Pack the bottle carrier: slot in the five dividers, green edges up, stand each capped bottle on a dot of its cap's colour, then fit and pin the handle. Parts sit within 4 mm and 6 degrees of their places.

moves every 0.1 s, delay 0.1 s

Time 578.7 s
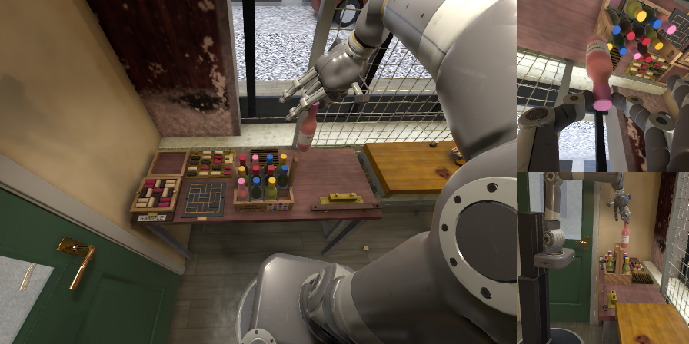C553 R540586369479593531407491464020t500476675i530595676m500520677r470595676e538527250

R470508463499491501500
R477525467499492501500
R489540476499494500500e500503480
R499548486499496500500e508501490
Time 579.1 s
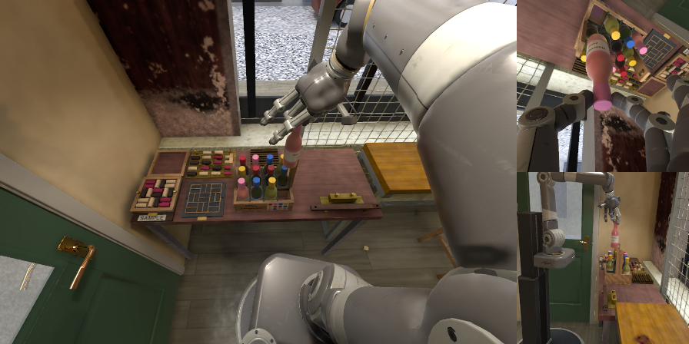C553 R530596355476593528412491454020t500476675i530595676m500520677r470595676e534529238

R503548494e507499500
R503546498
R500544499
R500541499
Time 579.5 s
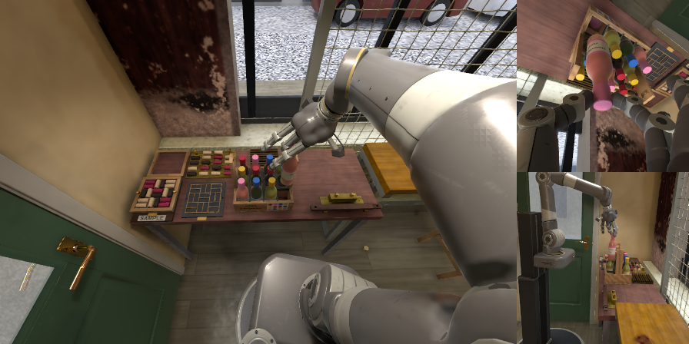C553 R530617353475593527413490452020t500476675i530595676m500520677r470595676e536528239

R501539499
R501534499
R500524499
R500514500
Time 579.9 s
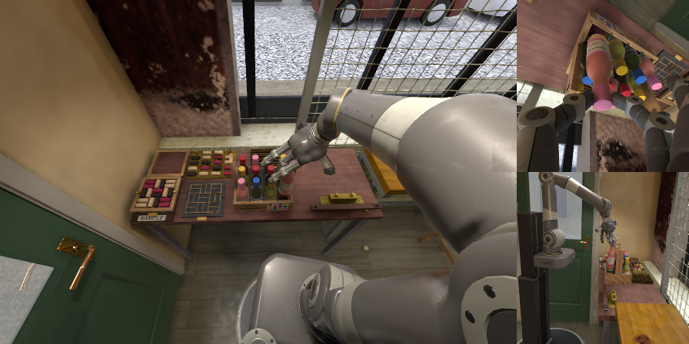C553 R530633353475593527413490452020t500476675i530595676m500520677r470595676e539527244

hold
hold
hold
R500499499
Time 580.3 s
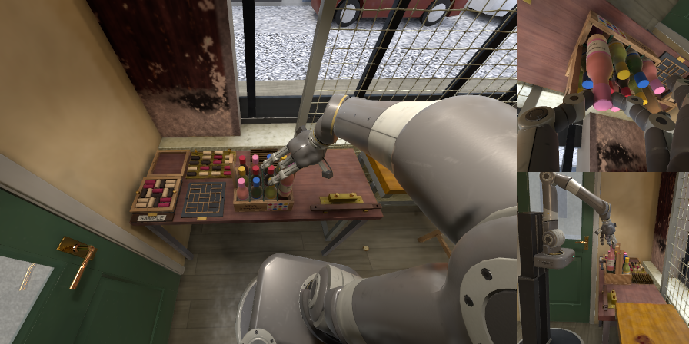C553 R530634353475593527413490452020t500476675i530595676m500520677r470595676e539527245

R500500499
R500504499
R500508499
R500512499
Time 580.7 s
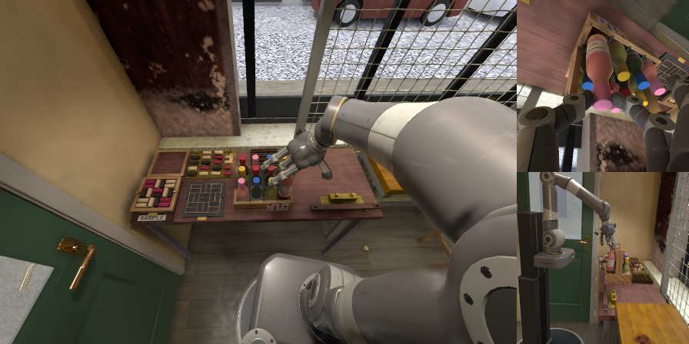C553 R530636353475593527413490452020t500476675i530595676m500520677r470595676e539527246

R500515499
R500518499
R500521500
R500525500
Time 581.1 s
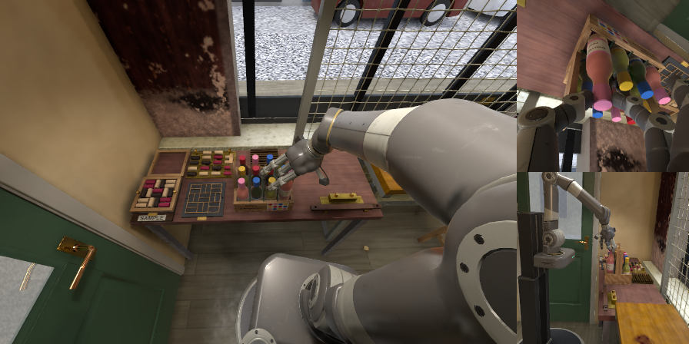C553 R530645353475593527413490452020t500476675i530595676m500520677r470595676e542527251

R500526499
R501522499
R501517499
R500512500
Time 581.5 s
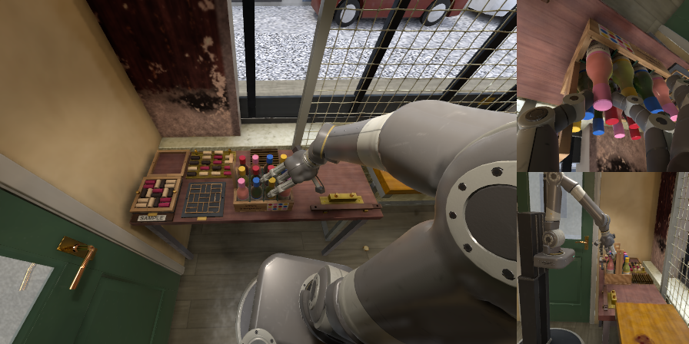C553 R530655352475593527413490452020t500476675i530595676m500520677r470595676e544527259

R500508500t500525489m500463481
Rt500508498m500488496
Rt500499500m500501500
Rt500498500m500501500
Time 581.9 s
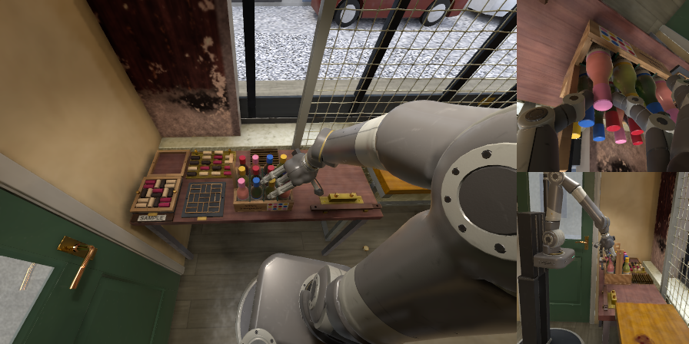C553 R530657353475593527413490452023t500476675i530595676m500522678r470595676e545527260

Rt500496500m500502500
Rt500495500i500502499m500504500r500502499
Rt500491501i500514493m500509500r500515492
Rt500494501i500517491r500522487
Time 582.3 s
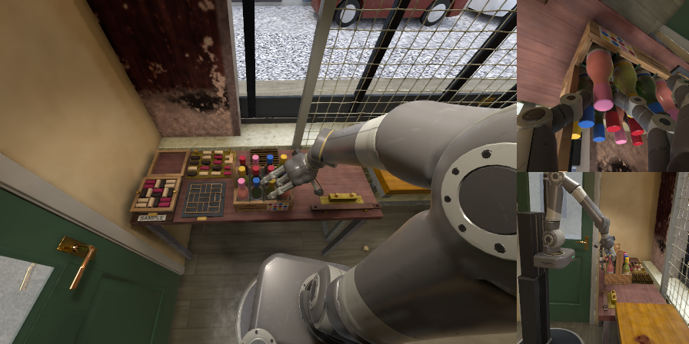C553 R530657352475593527413490452033t500470675i530599674m500527678r470599674e545527260

Ri500520488m500505500r500522486
R500498500t500501500i500517488m500499500r500514490
R500493500t500501500m500498500r500508493
R500485500i500507494r500505496
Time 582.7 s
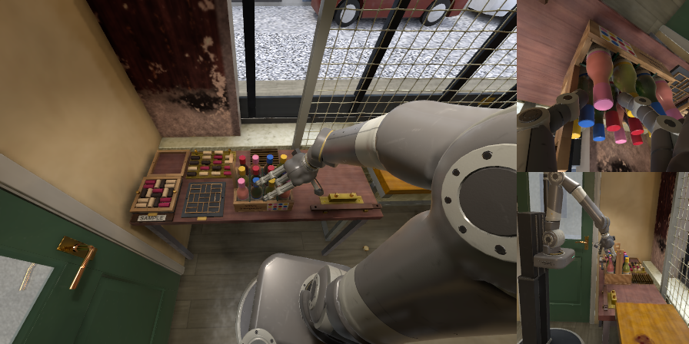C553 R530656352475593527413490452039t500468676i530621660m500530678r470622660e545527259

R500473500r500503497
R501462500500501500500i500502498r500505496
R504453500499505500500
R509450500498510499500r500503497e483502471
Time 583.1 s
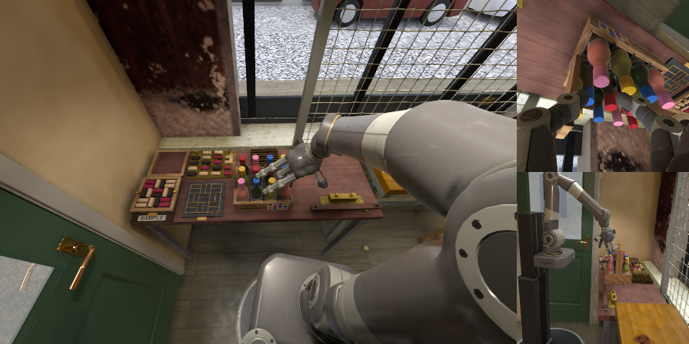C553 R531640352476593528411490455038t500468676i530624657m500530678r470624658e540527248

R517455501497518499500e483503477
R523465502495525499500e487503486
R527478502494529499500e490502496
R528490502494531499500
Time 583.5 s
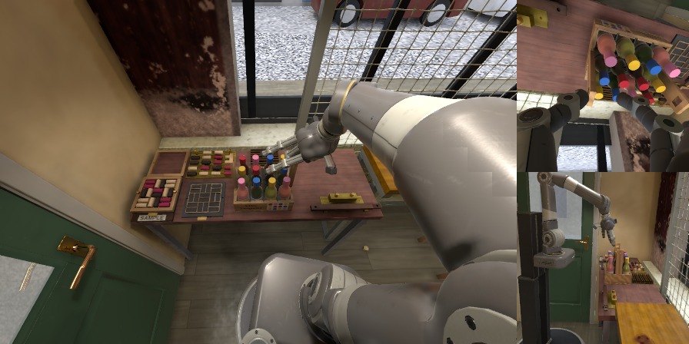C553 R541624353487595528401490489038t500468676i530624657m500530678r470625657e534528241

R528498502494531500500
R528503501494531501500
R529507500494531501500
R529510500495530501500
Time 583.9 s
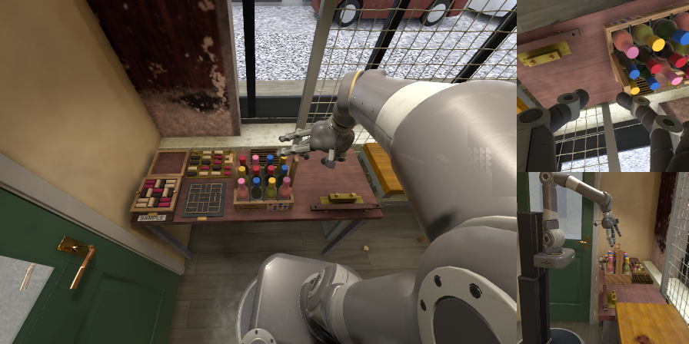C553 R553625353498597523408490537038t500468676i530624657m500530678r470625657e534528245

R528512500495530502500
R528515498495530503500
R529518497496531503500
R529521496497531504500
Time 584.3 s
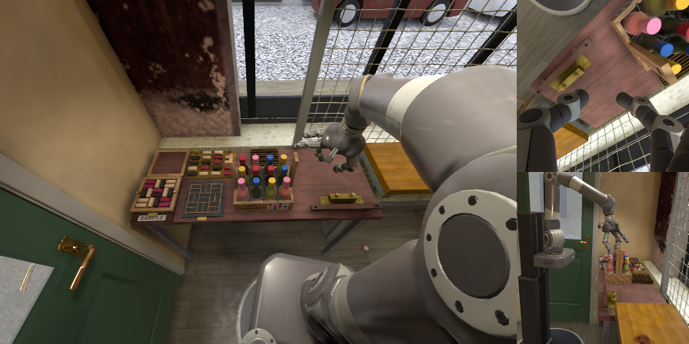C553 R566632352503599515436490576038t500468676i530624657m500529678r470625657e539527253

R528526493497530504500
R527533491498529504500
R523540490498527504500
R519546489499524504500
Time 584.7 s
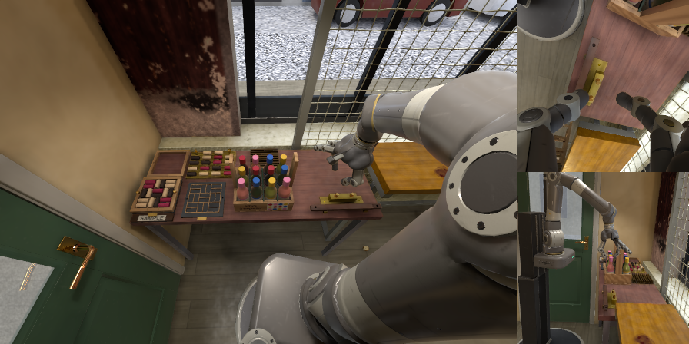C553 R578647349501600510476491597038t500468676i530624657m500530678r470625657e549527262

R514550490500518503500
R508552492500512502500
R503554495500506500500
R501553498501502500500e532512529
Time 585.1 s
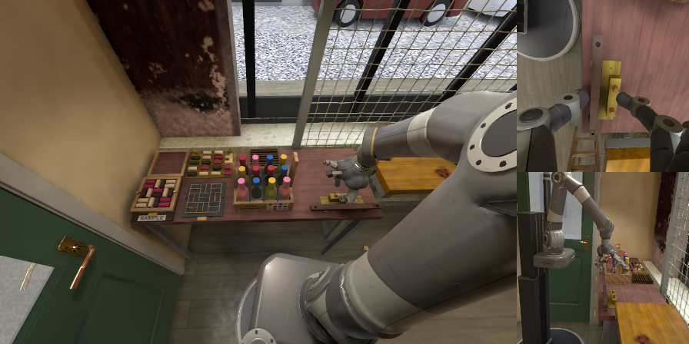C553 R582670345500600509497491600038t500468676i530624657m500530678r470625657e562530273

R499546499e529514528
R499537500
R499525500
R499515500
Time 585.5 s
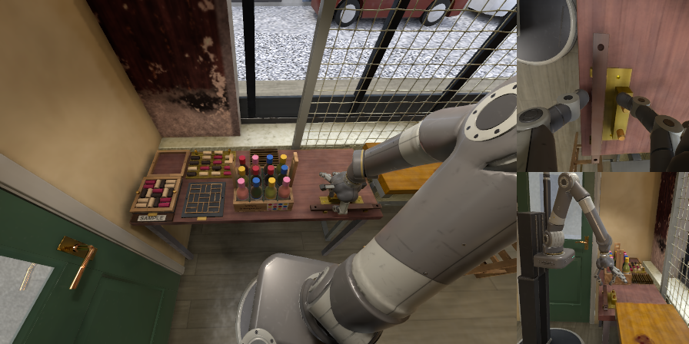C553 R582687345499600509497491600038t500468676i530624657m500529678r470625657e572536284

hold
R500501500
hold
hold
R500504500
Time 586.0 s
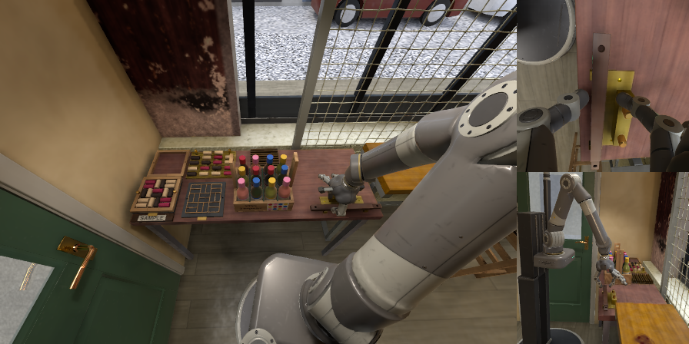C553 R582689345499600510497490599038t500468676i530624657m500529678r470625657e572536286

R500508499
R500515499
R500519500t500504500m500496500
R499516500t500505500
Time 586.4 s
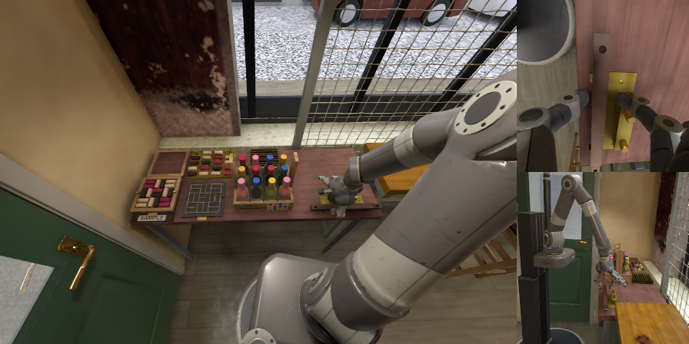C553 R582694345499600510497490599038t500468676i530624657m500529678r470625657e575539291

R500510500500500499500m500496500
R500505499t500505500m500496500
Rt500505500m500496500
Rt500505500m500496500
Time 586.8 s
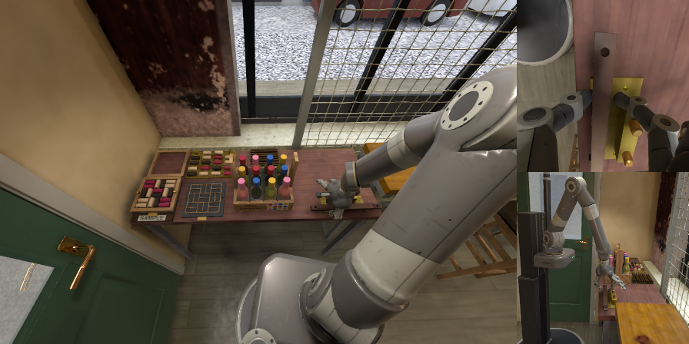C553 R582698344500600509497491599027t500474676i530624657m500524678r470625657e575541294

Rt500505500m500496500
Rt500501500m500495500
Rt500512496i500497503m500481493r500497503
R500499500t500525488i500495505m500462480r500493506
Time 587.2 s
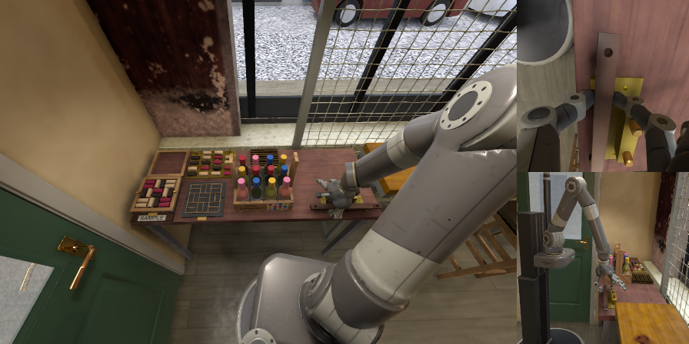C553 R582698345500600510497490599020t500477676i530624657m500520678r470625657e575541294

R500494500t500536480i500492506m500450467r500493506
R500487500t500535481i500492506m500452468r500492506
R500476499t500535482i500492506m500450468r500492506
R500465499i500492505r500492506
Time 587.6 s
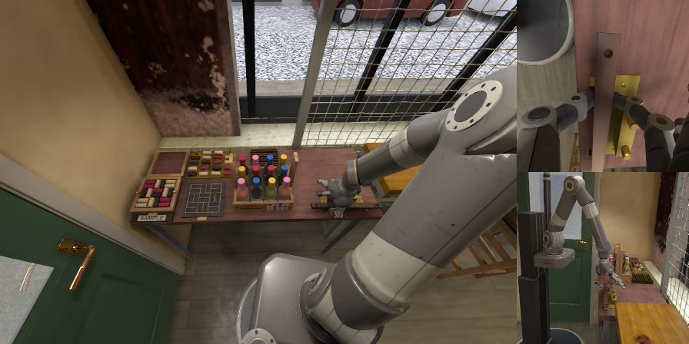C553 R582692344500600510497490599017t500479675i530615665m500519677r470615665e573538288

R500455500t500534482i500492505r500492505
R500448500i500492505r500492505
R499446500i500492505r500492505
R498445501i500492505r500492505
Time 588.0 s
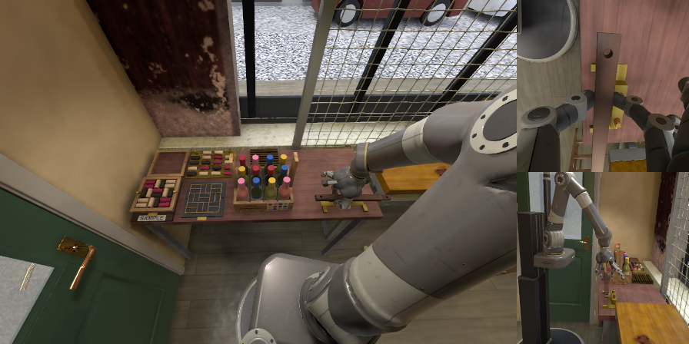C553 R582670344501599510497490599017t500479675i530605671m500519677r470605671e561530272

R494446502i500491504
R489447502
R481451503i500495502
R472455504
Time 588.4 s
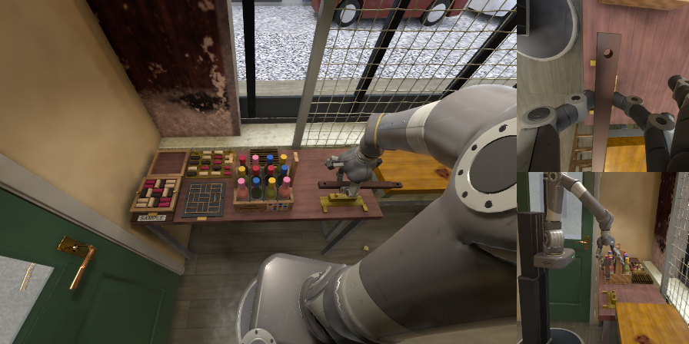C553 R577647345500599510497490599017t500479675i530596675m500519677r470600675e546527259

R463463505499499499500
R455471505499499498500
R451480506500499498500e481502487
R448488506500498499500e486502492
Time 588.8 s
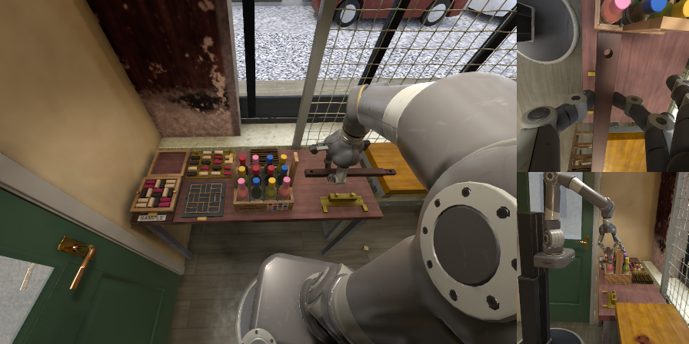C553 R558633347503599510495490599017t500479675i530595676m500519677r470599675e535527251

R447493506500498499500
R447496507500499499500
R446497506500499499500
R446497506500498499500
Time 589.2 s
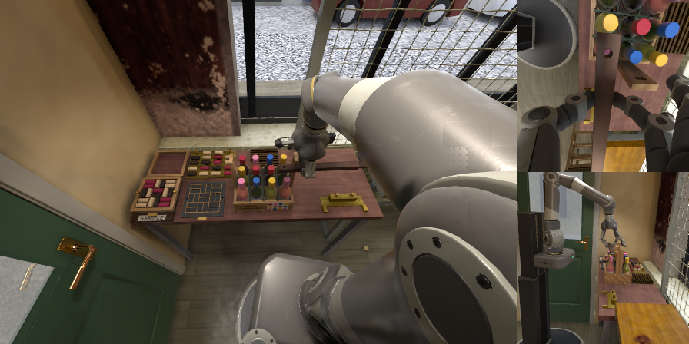C553 R534631350505599510493491599017t500479675i530595676m500519677r470599675e534527251

R446496506
R447496505500499499500
R447497505500498499500
R446497506501498499500
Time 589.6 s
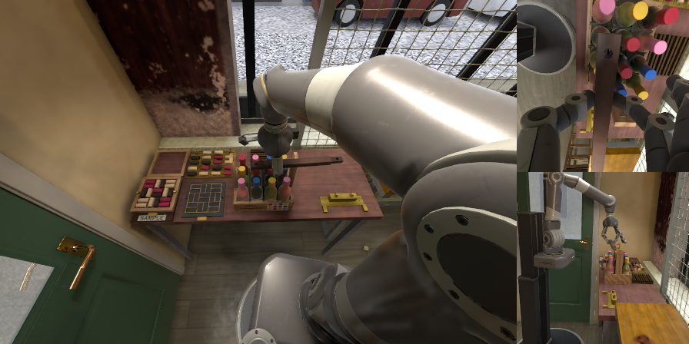C553 R510629352507599510490491599017t500479675i530595676m500519677r470599675e540527260

R446497506501499499500
R446497505500499499500e520510553
R447497505500498499500e509513553
R448497505501498499500e496515548
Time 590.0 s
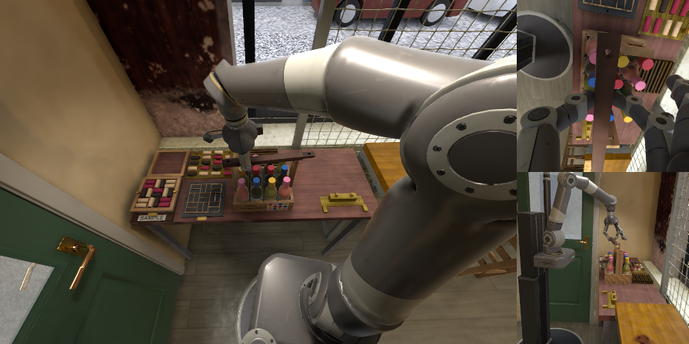C553 R486628355509599510488491599017t500479675i530595676m500519677r470599675e547531282

R447497504501498499500
R447497504501499499500
R447497504501499498500
R446497503500498498500
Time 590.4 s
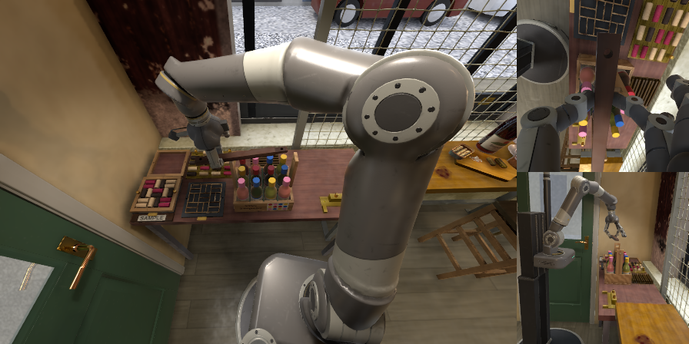C553 R462627357512599511486491599017t500479675i530594676m500519677r470599675e537539300

R445497503
R446497503501498499500
R447499502e456526518
R446503500501498499500e453529514
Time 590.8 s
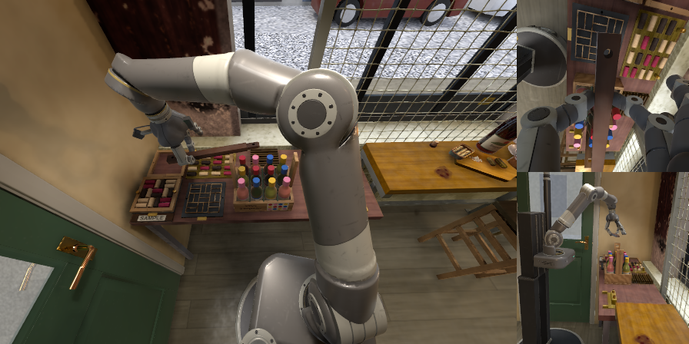C553 R438626358514598511484491598017t500479675i530594676m500519677r470599675e518550310

R448511500501498499500e451530509
R451518498501498499500
R460529496501499499500
R470539494
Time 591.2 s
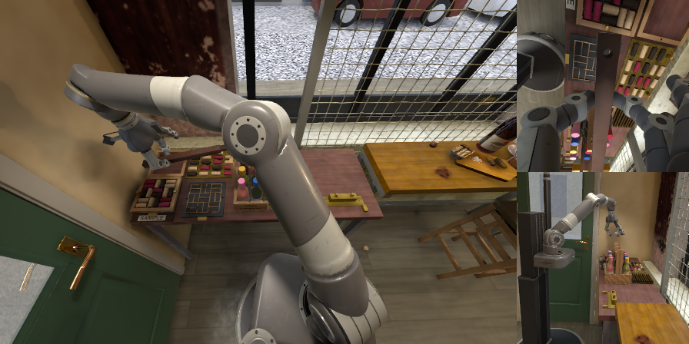C553 R417634357516598512482491598017t500479675i530594676m500519677r470599675e498564313

R483542494501499500500
R495538494
R501527496
R502516498e505505508
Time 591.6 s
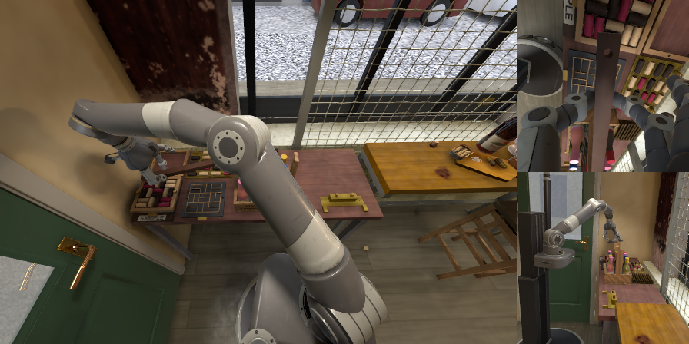C553 R412651355517598513481490598017t500479675i530594676m500519677r470599675e494570315

R501507500e504503506
hold
hold
hold
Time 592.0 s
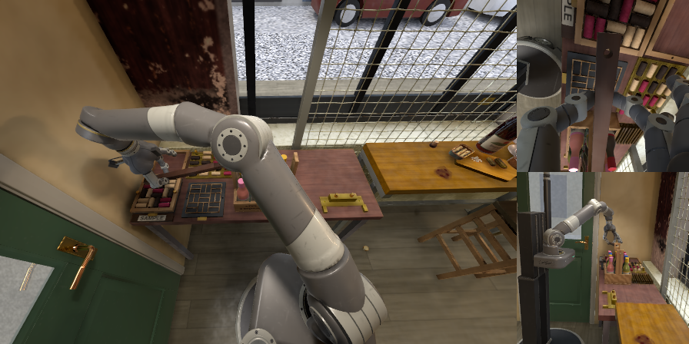C553 R412653355516598513481490598017t500479675i530594676m500519677r470599675e495571317

R504500501
R509499502
R513498503500499500500
R515497503
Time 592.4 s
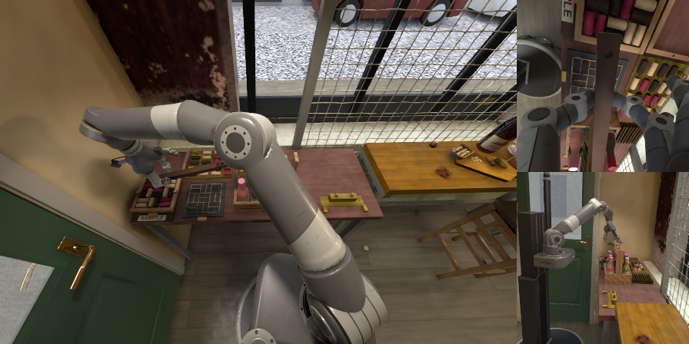C553 R416653356516598513480490598017t500479675i530594676m500519677r470599675e498569317

R516497503
R517497503
R517496504500500499500
R516496503
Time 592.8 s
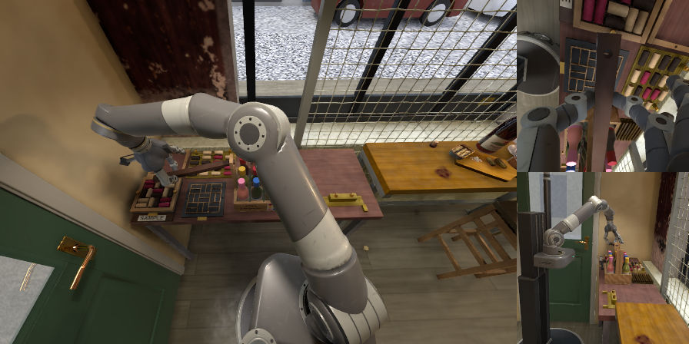C553 R423651357516598513480490597017t500479675i530594676m500519677r470599675e504565318

R512497503
R508497503
R505498502
R503500500
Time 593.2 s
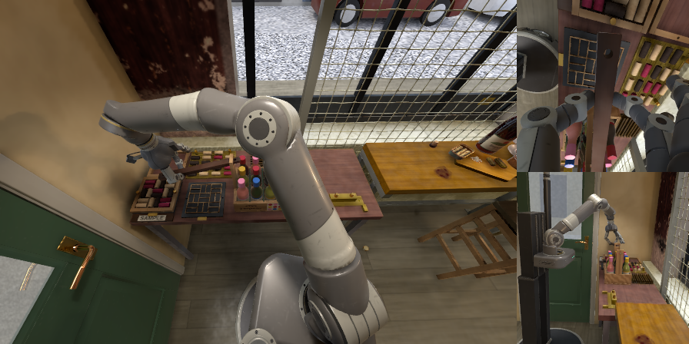C553 R427650358516598513480490597017t500479675i530594676m500519677r470599675e507563318

R501502498
R501503497
R501502497
R501500498
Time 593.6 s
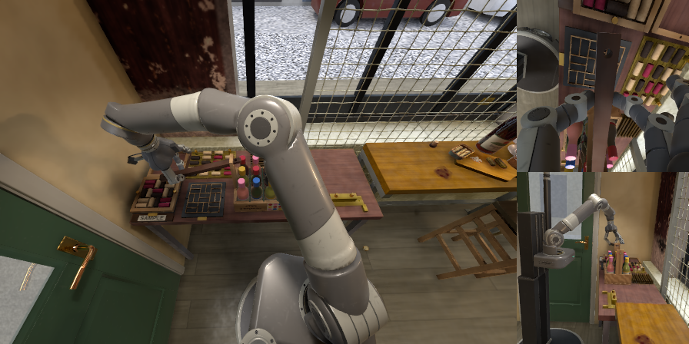C553 R427651357517598513480490597017t500479675i530594676m500519677r470599675e508563318

hold
R502499500
R503497502500502501500
R504495505500503502500
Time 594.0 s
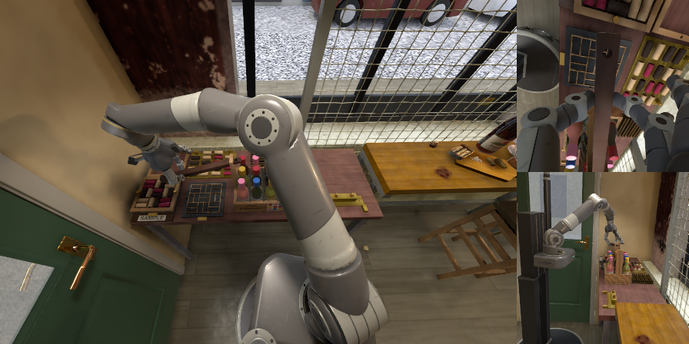C553 R428651358516598513481490598017t500479675i530594676m500519677r470599675e509562318

hold
hold
R500500499
hold
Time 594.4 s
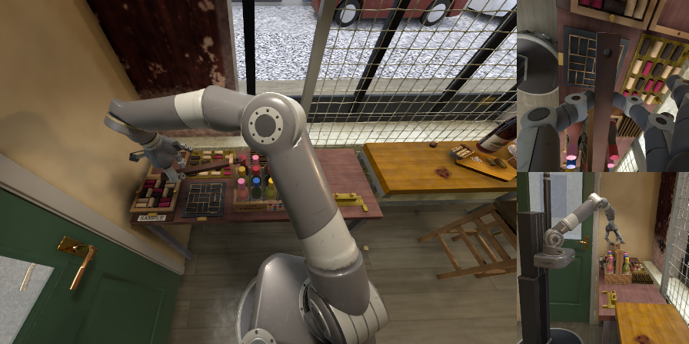C553 R429650359515598513482490598017t500479675i530594676m500519677r470599675e510562318

R501499500
R501497503500502502500
R502494505499503503500
R505492507499504503500
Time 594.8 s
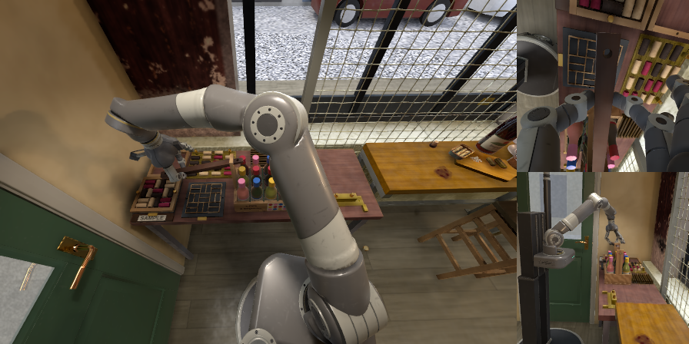C553 R429649360513598512484490598017t500479675i530594676m500519677r470599675e511561318

R506492508500504504500
R507493507500504504500e514497504
R510492508500505504500
R514494507499504503500
